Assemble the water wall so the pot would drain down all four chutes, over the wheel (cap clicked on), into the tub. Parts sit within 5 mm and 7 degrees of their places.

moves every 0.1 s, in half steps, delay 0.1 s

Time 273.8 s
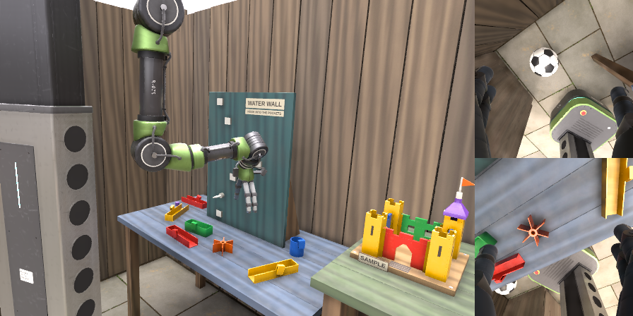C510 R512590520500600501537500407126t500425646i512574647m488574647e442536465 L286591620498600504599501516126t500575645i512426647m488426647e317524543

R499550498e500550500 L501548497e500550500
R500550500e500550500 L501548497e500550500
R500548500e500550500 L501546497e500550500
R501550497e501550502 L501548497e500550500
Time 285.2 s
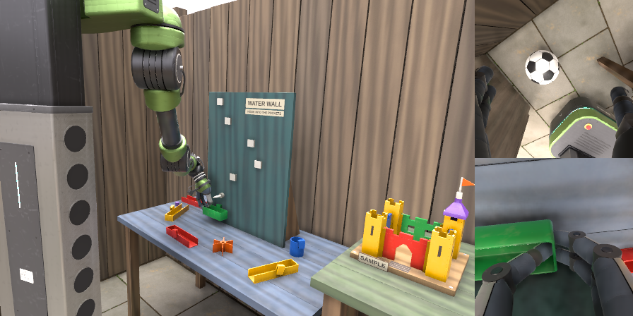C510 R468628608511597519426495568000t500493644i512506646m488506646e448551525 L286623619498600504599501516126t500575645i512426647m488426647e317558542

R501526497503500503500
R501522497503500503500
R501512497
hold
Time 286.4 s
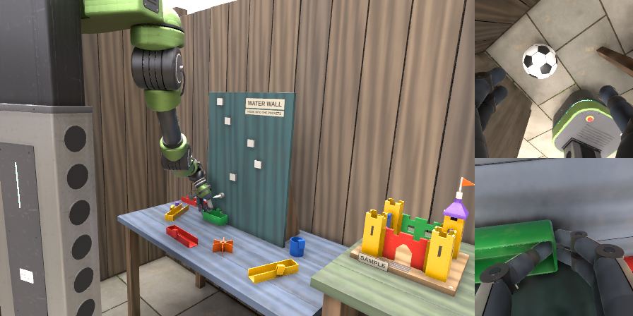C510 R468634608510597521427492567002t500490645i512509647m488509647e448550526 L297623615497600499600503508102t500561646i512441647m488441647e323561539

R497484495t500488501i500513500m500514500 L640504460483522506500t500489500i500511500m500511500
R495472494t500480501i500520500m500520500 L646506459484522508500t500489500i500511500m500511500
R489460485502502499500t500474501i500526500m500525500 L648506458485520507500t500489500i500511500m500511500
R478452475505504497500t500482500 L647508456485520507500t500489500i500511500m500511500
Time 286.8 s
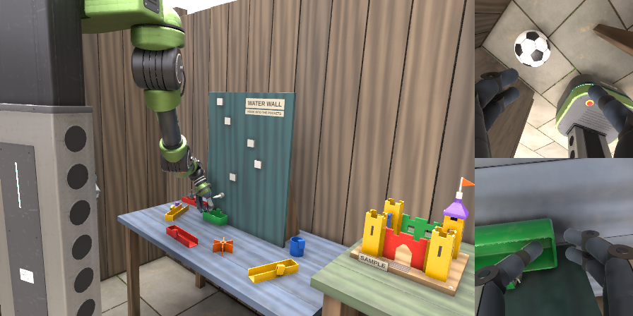C510 R468631608510597521427492568032t500475646i512524647m488524647e448551525 L322624608492599490600508494075t500547646i512455647m488455647e333565533

R454458453515510493500 L646506453486520504500t500489500i500512500m500512500
R434466429521516488500 L646506448486522502500t500488500i500512500m500512500
R426480402530524484500 L643506443486524502500t500488500i500512500m500512500
R437484382536526483500t500499500 L642504441486526502500t500487500i500513500m500513500
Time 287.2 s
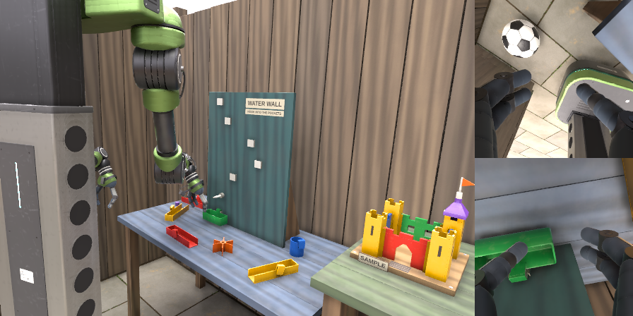C510 R459624599516594529431490572060t500461646i512538647m488538647e445559512 L348626599486598483598510480047t500533646i512468647m488468647e341568526

R470484368535524484500 L642504441487528500500t500496499i500503499m500503499
R507478362529520487500 L644502445488530497500t500485495i500512497m500512497
R550474369518510492500 L644502449488532497500t500496499i500503499m500503499
R581474379506500495500 L646500454489532496500t500486495i500511497m500511497
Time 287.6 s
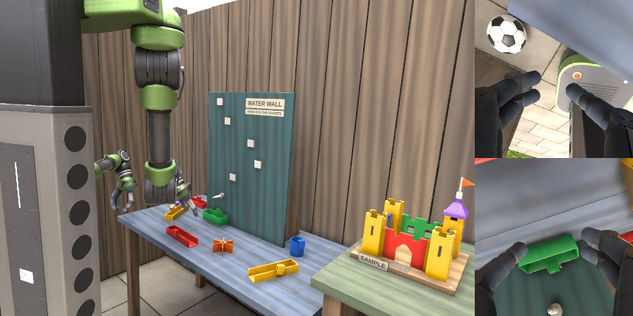C510 R455620577530585544440481578061t500460646i512538647m488538647e444569485 L373627589482596478592509463022t500519644i512480645m488480645e347568523

R600472388496492495500 L649498460492532497500t500503502i500500501m500500501
R606472391488488492500 L651494465494530496500t500495499i500505499m500505499
R605472388487486491500 L650492468493530494500t500506503i500496502m500496502
R598472384489486485500 L649492464495528494500i500497502m500497502
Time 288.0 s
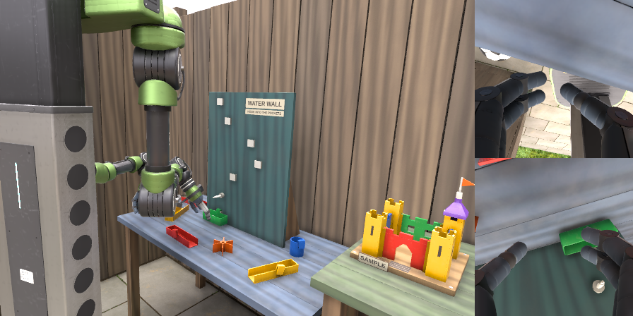C510 R472616557530585543435485575061t500460646i512538647m488538647e447570462 L399626582478595477583506445013t500515643i512484645m488484645e354567527

R591470381493488481500 L642494463495526494500
R581468383497490479500 L634496460497524493500i500499500m500499500
R570470395499492483500 L615500462497520495500
R560476411500492485500 L594504465497516495500
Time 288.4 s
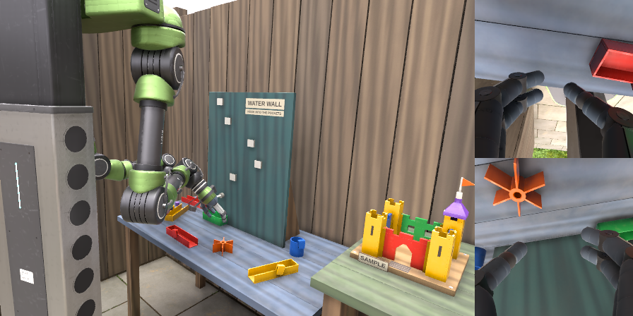C510 R488610536535584542429494570061t500460646i512538647m488538647e444567442 L423626575477595478573502432021t500520645i512481647m488481647e366563533

R549482429499494489500 L566514472498512496500
R537486447498496492500 L543520478498508496500
R522490468 L520518486
hold
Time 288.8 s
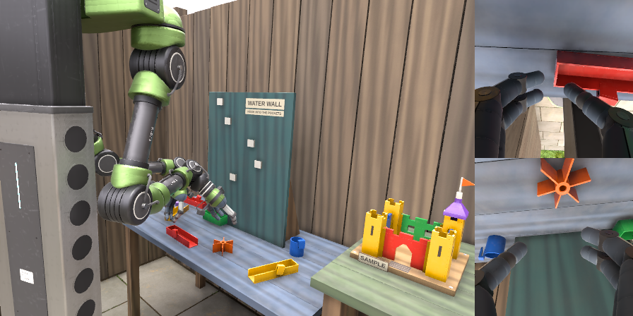C510 R497607524538582543426499567061t500460646i512538647m488538647e435562431 L435628570477595479568500427022t500520645i512481646m488481646e375559536

hold
hold
L500498500502500499500
hold
hold
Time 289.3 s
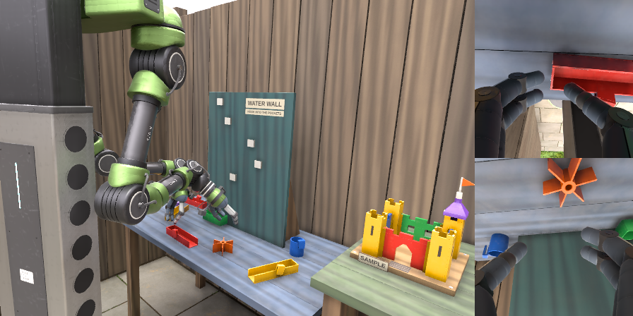C510 R498607523538582543426500567061t500460646i512538647m488538647e434562430 L436629570477595479568500427022t500520645i512481646m488481646e375559536

hold
R497500499 L497498499
hold
hold
R497498499
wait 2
L497510497
L496520495
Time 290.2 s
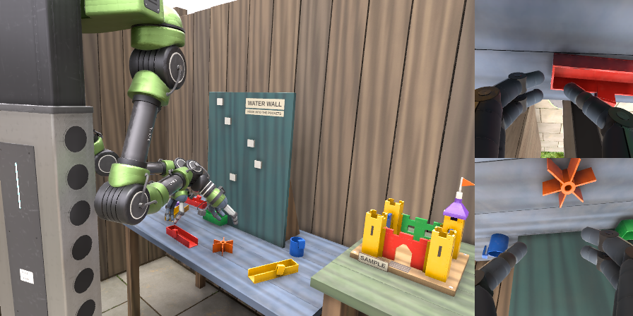C510 R497607523538582543426500567061t500460646i512538647m488538647e434562430 L435629570477595479568500427022t500520645i512481646m488481646e375559535

L493534494
L493540494
L493540494
L496532495
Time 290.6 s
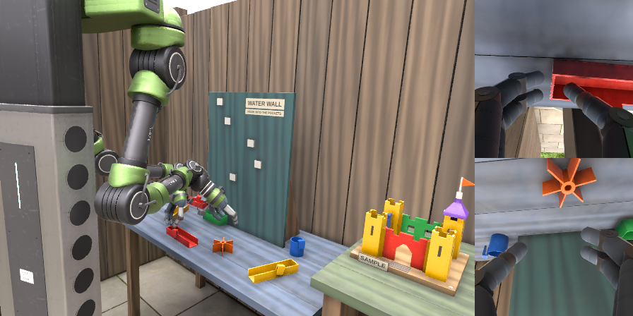C510 R497607523538582543426500567061t500460646i512538647m488538647e434562430 L435635569477595479568500427022t500520645i512481646m488481646e375559536

L497518497
hold
hold
hold
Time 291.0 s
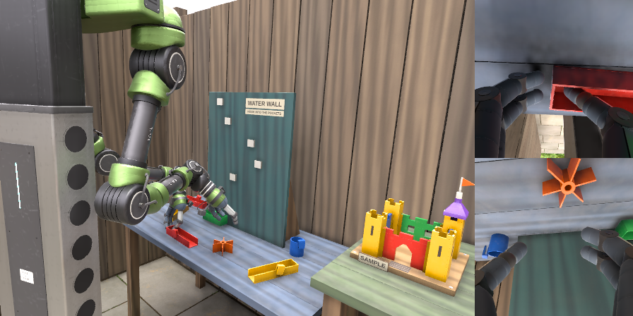C510 R497607523538582543426500567061t500460646i512538647m488538647e434562430 L434638569477595479568500427022t500520645i512481646m488481646e376558536

hold
Lt500495500i500504500m500504500
hold
Lt500495500i500504500m500504500
Lt500495500i500504500m500504500
Lt500495500i500504500m500504500
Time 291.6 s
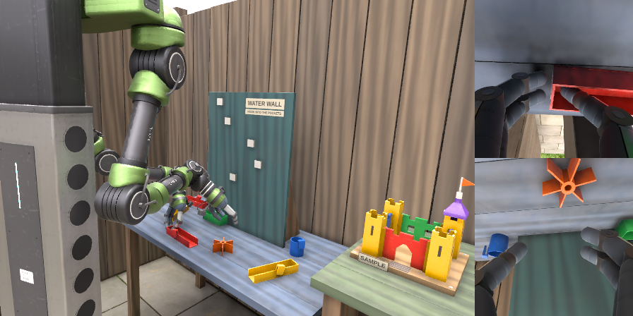C510 R497607523538582543426500567061t500460646i512538647m488538647e434562430 L434638569477595479568500427013t500515645i512484646m488484646e376559536

Lt500495500i500504500m500504500
Lt500495500i500504500m500504500
Lt500495500i500504500m500504500
Lt500496500i500504500m500504500
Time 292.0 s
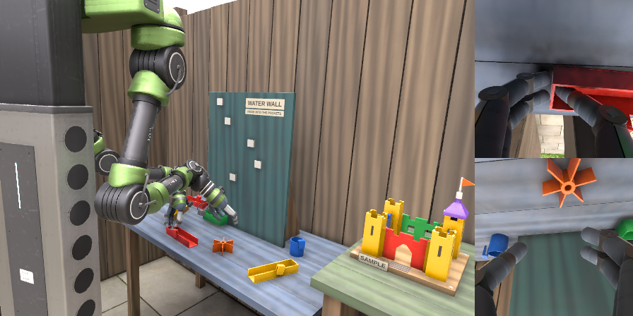C510 R497607523538582543426500567061t500460646i512538647m488538647e434562430 L434638569477595479568500427003t500509645i512489646m488489646e376559536

Lt500500499i500502500m500502500
Lt500488494i500509496m500509496
L499500498t500477486i500517491m500517491
Lt500469479i500524486m500524486
Lt500471480i500523487m500523487
L500490500t500472481
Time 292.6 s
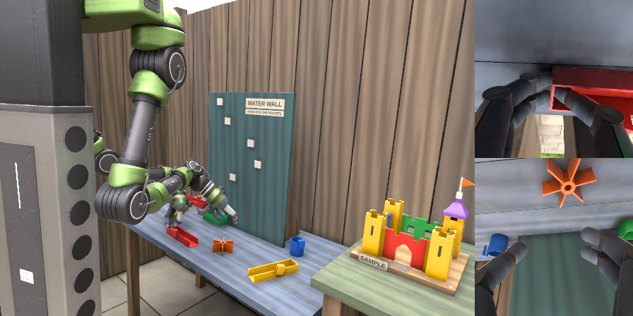C510 R497607523538582543426500567061t500460646i512538647m488538647e434562430 L434638569477595479568500427000t500506644i512492646m488492646e376559536

L500474500500502500500
L507456501505510496500
L518442505512524492500
L531440505521542488500
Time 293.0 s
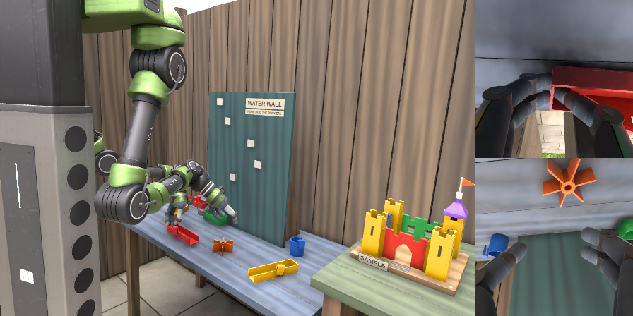C510 R497607523538582543426500567061t500460646i512538647m488538647e434562430 L435635569477595480567500426000t500505644i512492646m488492646e375559535

L545446506528556485500
L557454504532566483500
L563458504532572483500
L569458501532576483500
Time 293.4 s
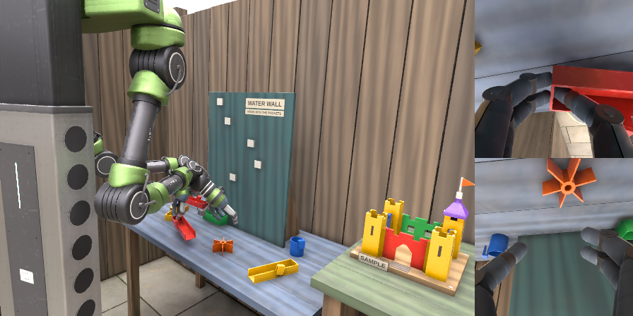C510 R497607523539582543426500567061t500460646i512538647m488538647e434562430 L442626570483599501542508410000t500505644i512492646m488492646e377559532

L572458498532578483500
L574456494530578484500
L574454494531578486500
L574452494529578487500
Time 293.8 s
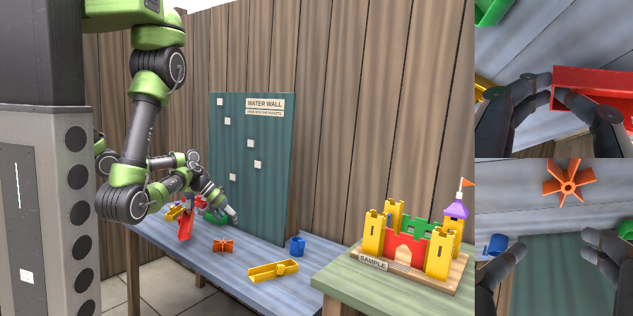C510 R497607523538582543426500567061t500460646i512538647m488538647e434562430 L455618571500597525498525403000t500505644i512492646m488492646e382558529

L573450495528580489500
L572448498527580492500
L571448500528580494500
L567446502527580496500
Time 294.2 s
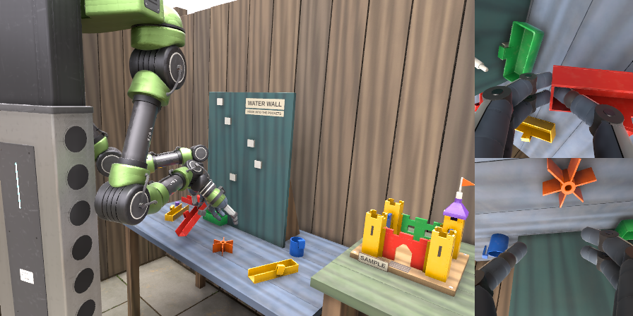C510 R497607523538582543426500567061t500460646i512538647m488538647e434562430 L469610571522591536457542420000t500505644i512492646m488492646e387556526

L564444501526582499500
L561442498525582502500
L560440497524582504500
L557438494522580510500
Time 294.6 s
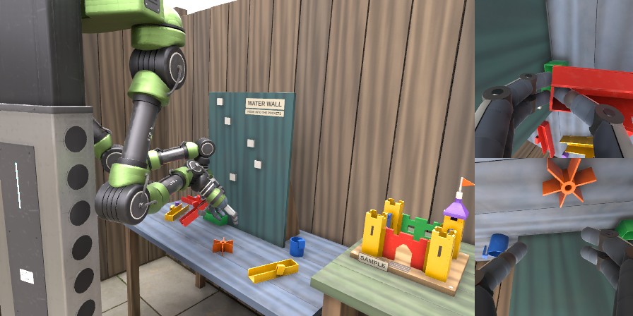C510 R497607523538582543426500567061t500460646i512538647m488538647e434562430 L481600571541584534426553458000t500505644i512492646m488492646e392553525

L554432488522580514500
L552428483522580519500
L549420477521580521500
L546416475519576522500
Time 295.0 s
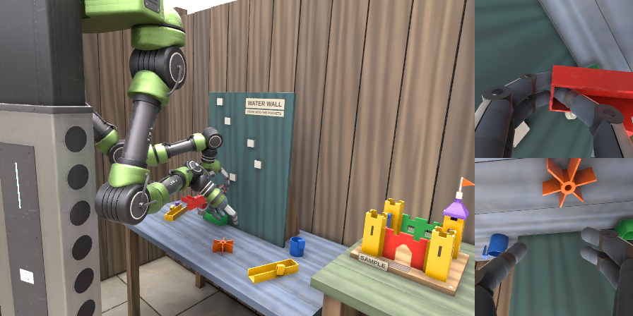C510 R497607523538582543426500567061t500460646i512538647m488538647e434562430 L492589569550584523413550506000t500505644i512492646m488492646e400548526

L543414474518572525500t500473482i500524487m500523487
L540420477516566526500
L537426485515556524500
L533444496511542519500
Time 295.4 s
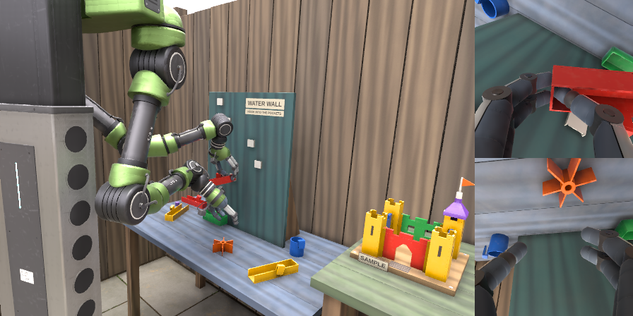C510 R497607523538582543426500567061t500460646i512538647m488538647e434562430 L500574565544589511420534549000t500505644i512492646m488492646e409540525

L529464506508528512500
L521482512
L510492508501506502500
hold
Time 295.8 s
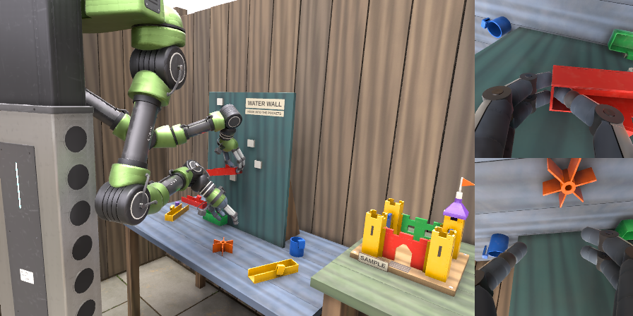C510 R497607523538582543426500567061t500460646i512538647m488538647e434562430 L506567565538592507429524566000t500505644i512492646m488492646e416531526

hold
hold
L497498499502500499500
L498498501
L505504511499502498500
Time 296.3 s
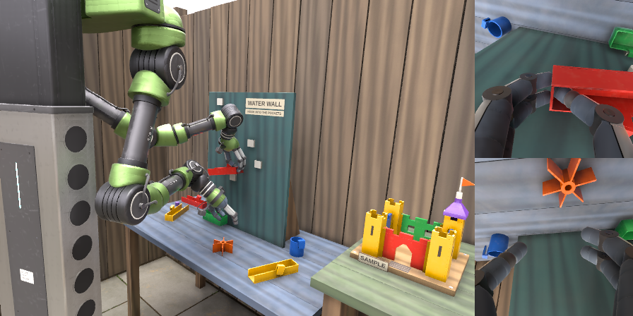C510 R497607523538582543426500567061t500460646i512538647m488538647e434562430 L506567565538592507429524566000t500505644i512492646m488492646e417531526

L512510521497504499500
L514512525
L513510518499502498500
L507510510
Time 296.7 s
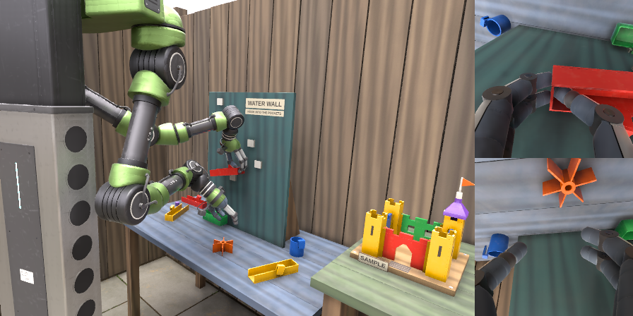C510 R497607523538582543426500567061t500460646i512538647m488538647e434562430 L508569568538592505431525567000t500505644i512492646m488492646e418528528

L504512505
L501516502
L498522501
L497528499499500498500
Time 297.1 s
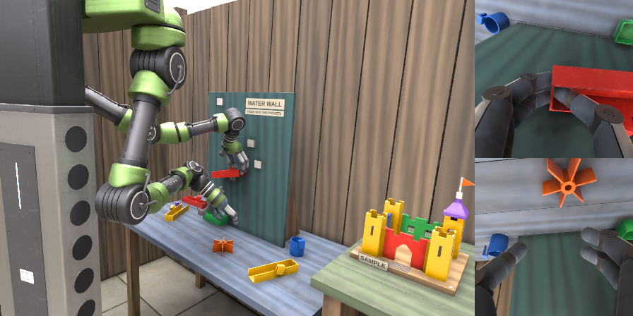C510 R497607523538582543426500567061t500460646i512538647m488538647e434562430 L510571570539592505431526568000t500505644i512492646m488492646e419527529

L497530499498500496500
L497526499
L496520500497500497500t500473483i500524486
hold
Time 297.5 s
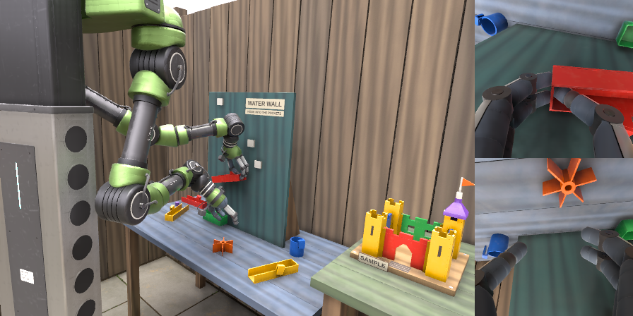C510 R497607523538582543426500567061t500460646i512538647m488538647e434562430 L510576570540591504431527567000t500505644i512492646m488492646e418528529

L497504499
hold
hold
hold
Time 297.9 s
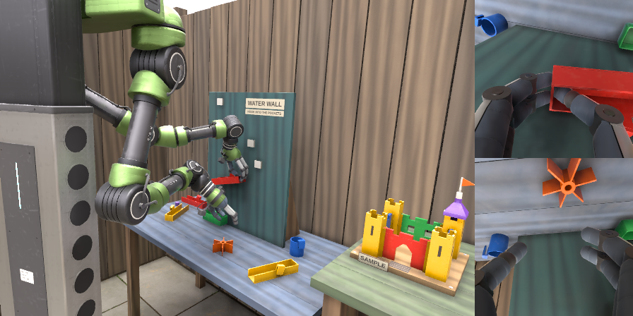C510 R497607523538582543426500567061t500460646i512538647m488538647e434562430 L510578570541591503431529567000t500505644i512492646m488492646e417529529

L498498501t500486493i500513494m500513494
Lt500499500i500501500m500501500
Lt500501500i500499500m500499500
Lt500502500i500498500m500497500
Lt500503499i500497499m500497499
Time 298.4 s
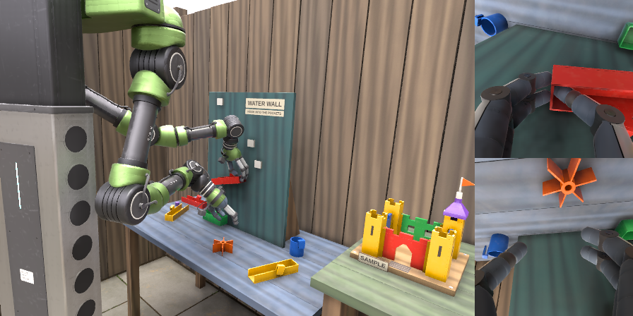C510 R497607523538582543426500567061t500460646i512538647m488538647e434562430 L510578570541591503431529567001t500508645i512490646m488490646e417528529

L497496497t500509500i500492500m500492500
L492484497t500518500i500484500m500485500
L487468495t500516501i500487501m500487501
L477454489
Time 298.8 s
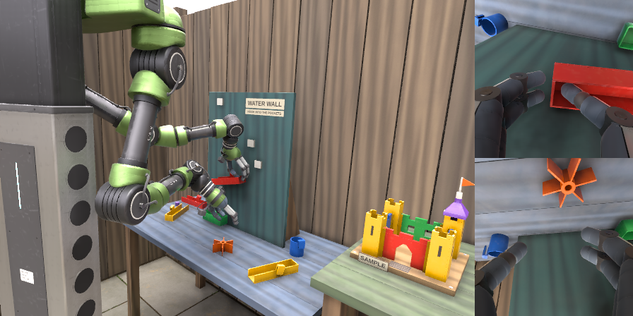C510 R497607523538582543426500567061t500460646i512538647m488538647e434562430 L509577570541591503431528567024t500521645i512479646m488480646e417529529

L468452479
L458478458498498496500
L453514440
L455556441498498496500
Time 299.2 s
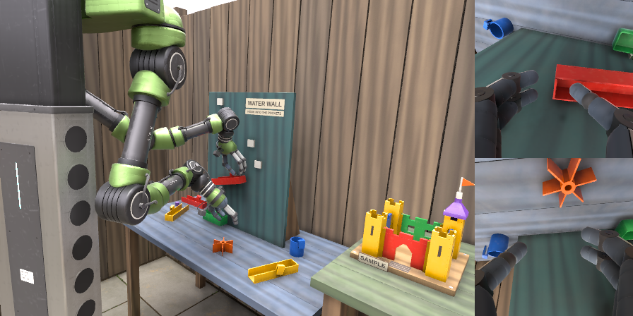C510 R497607523538582543426500567061t500460646i512538647m488538647e434562430 L504571565542591503431530566035t500527645i512474647m488475647e414534527

L465582452
L474590468500502500500
L478582477501502502500
L481564482502502504500
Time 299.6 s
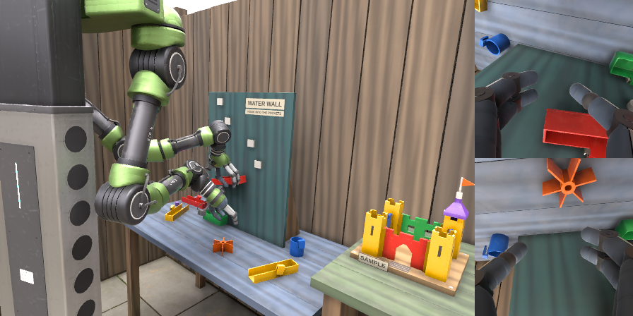C510 R497607523538582543426500567061t500460646i512538647m488538647e434562430 L498585558543590503432530566035t500527645i512474647m488474647e405544522

L484548485
L491528491
L496512495
hold
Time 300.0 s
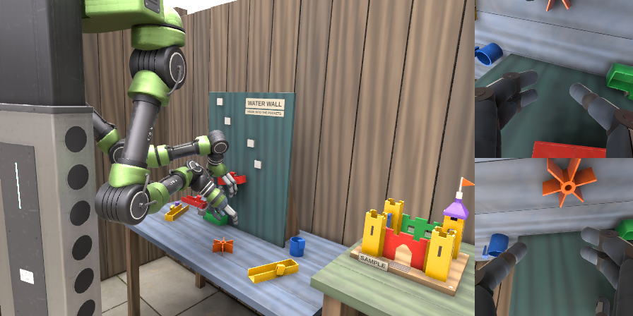C510 R497607523538582543426500567061t500460646i512538647m488538647e434562430 L496593556541591503432529567035t500527645i512474647m488474647e402548520

hold
hold
B500500499
B499497491
B498491477
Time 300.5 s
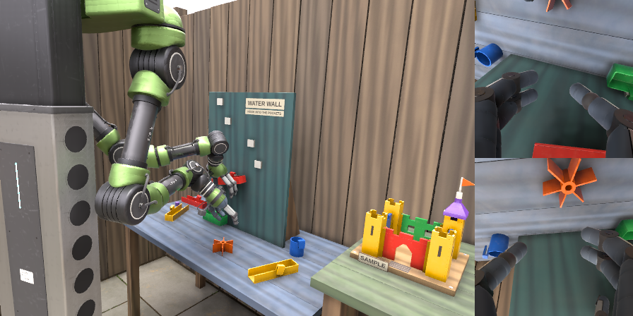C510 R498607523539582542426500568061t500460646i512538647m488538647e434562430 L496593555541591503432529567035t500527645i512474647m488474647e402548520

B496484462
B494479449
B492475439
B492474433
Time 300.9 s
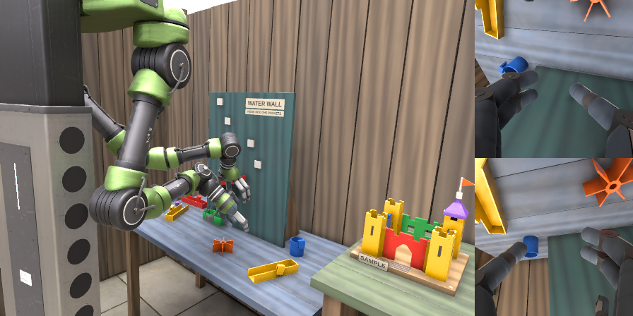C510 R510607504544582537436500577061t500460646i512538647m488538647e435562422 L513593536541591497441529575035t500527645i512474647m488474647e413548514

B492474432
B492475435
B493477443
B494482453
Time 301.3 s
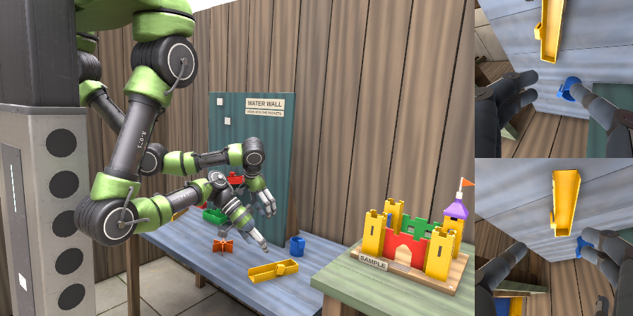C510 R524607471550582528453500588061t500460646i512538647m488538647e434562406 L534593502540591489457529586035t500527645i512474647m488474647e431548501

B496488467
B498494483
hold
hold
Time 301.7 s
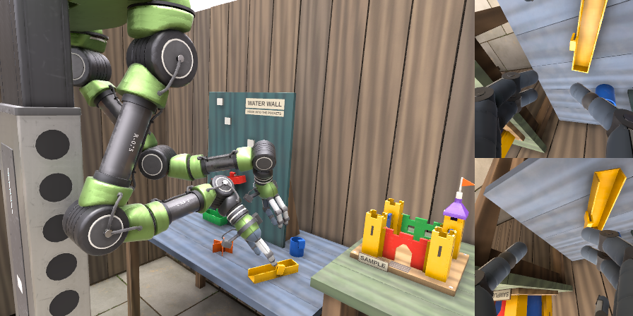C510 R528607456552582523460499592061t500460646i512538647m488538647e432562397 L540593486539591486465528589035t500527645i512474647m488474647e440548492

hold
hold
hold
hold
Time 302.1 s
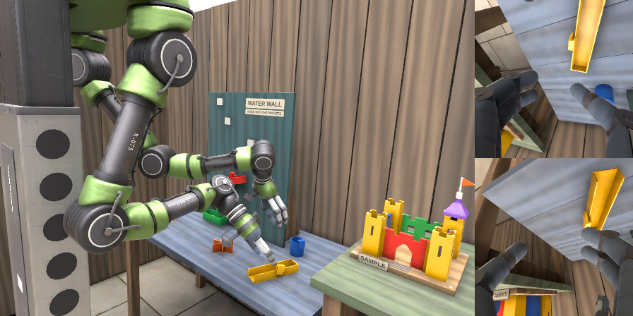C510 R528607457552582523460500592061t500460646i512538647m488538647e432562398 L540593487539591486465529589035t500527645i512474647m488474647e440548492

hold
hold
R493502510506506504500 L486502513497492499500
R488508521515514509500 L476506529497482497500
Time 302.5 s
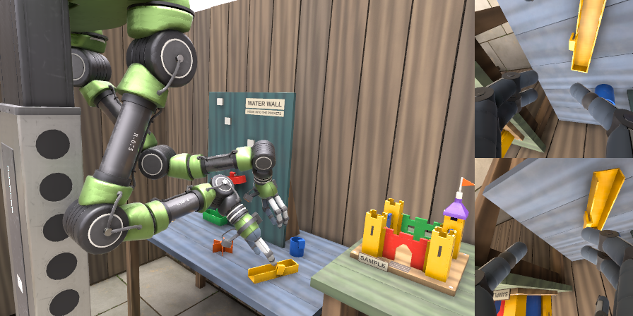C510 R528607457552582523460499592061t500460646i512538647m488538647e432562398 L540593487539591486465529589035t500527645i512474647m488474647e440548492

R480514538525524515500 L459514550493468494500
R475518551532532521500 L446518565488458492500
R468522565539540528500 L433524584485448491500
R462526575545548534500 L424526597482440491500
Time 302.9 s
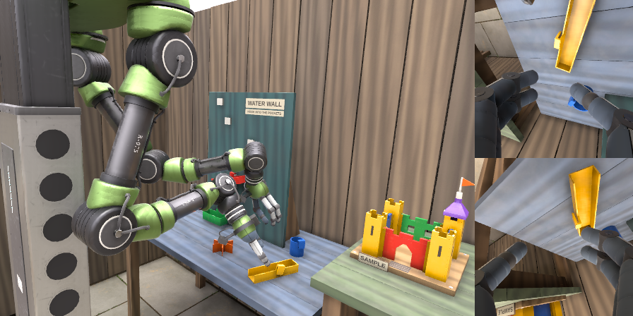C510 R525610464549583528476482595061t500460646i512538647m488538647e436563399 L533596496544589489449535578035t500527645i512474647m488474647e434553496

R459528583545552541500 L417530607480434490500
R459526587544554543500 L414530610479430488500
R457526588541556547500 L415530612477430489500
R455526589540556548500 L415528612477430489500
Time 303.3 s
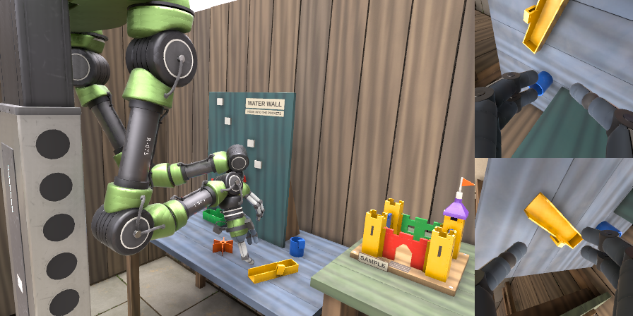C510 R518615479540584537513455588061t500460646i512538647m488538647e443567406 L519601515553585498426547547035t500527645i512474647m488474647e420561503

R453526590536558549500 L414528610477428489500
R454526592533558553500 L413526608478426490500
R454524592531558554500 L413524606478426490500
R457520593528560555500 L413524606479426492500
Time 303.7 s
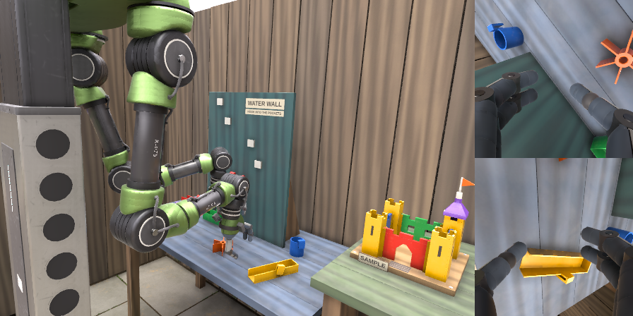C510 R510620495529585544556448564061t500460646i512538647m488538647e449569414 L505606535556582511417556504035t500527645i512474647m488474647e407566508

R457514593526560556500 L409522604480426494500
R459508592524558557500 L406520603482426495500
R461504586520554557500 L406518601482426495500
R464502580517550556500 L407518598482424495500
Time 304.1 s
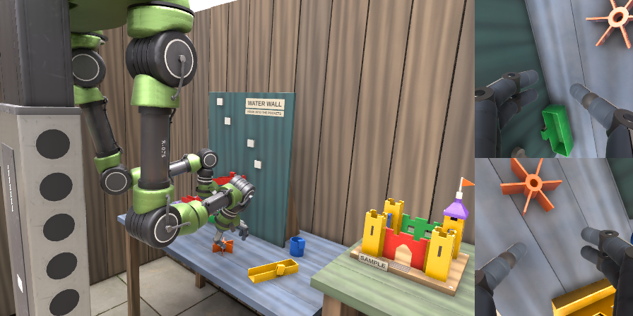C510 R502623512517586548589465531061t500460646i512538647m488538647e455570421 L489610554551582525428557461035t500527645i512474647m488474647e397568510

R470504569513544551500 L407518598482424495500
R475510560509536544500 L410518597482422495500
R482518546506526532500 L413520598484422494500
R488524532506518522500 L416520598483422492500
